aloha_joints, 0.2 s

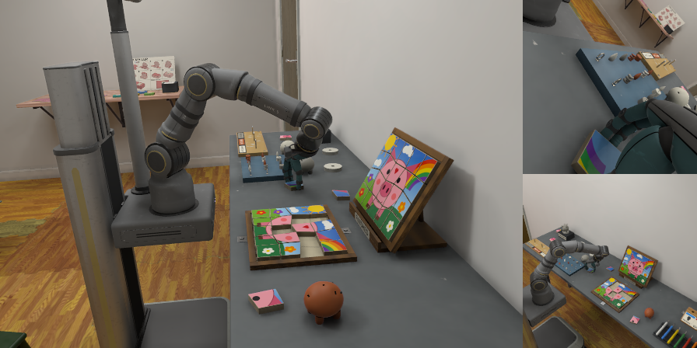R joints 29 28 5 88 24 91 -137, 417 -96 15, -1 -1 -100, -30 95 -1, 41, tips 13 11 104, 20 64 105, 5 65 105. Torso joints 349. Base. Camera 259 -1147 420, 6 94 -33, 100 -8 -5
[0.505, 0.482, 0.080, 1.533, 0.414, 1.589, -2.387, 0.51, 0.013, 0.011, 0.104, 0.020, 0.064, 0.105, 0.005, 0.065, 0.105, 0.349, 0.000, 0.000, 0.000]

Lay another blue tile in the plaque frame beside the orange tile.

[0.505, 0.482, 0.080, 1.533, 0.414, 1.590, -2.387, 0.31, 0.014, 0.022, 0.104, 0.019, 0.059, 0.105, 0.005, 0.060, 0.104, 0.349, 0.000, 0.000, 0.000]
